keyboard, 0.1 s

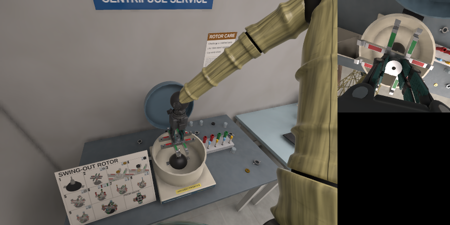R 46 563 507, -1 100 0, 95 1 32, 35. Base. Camera 855, 0 62 79, 100 0 0

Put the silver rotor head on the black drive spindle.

> d5 f12 w1 x11
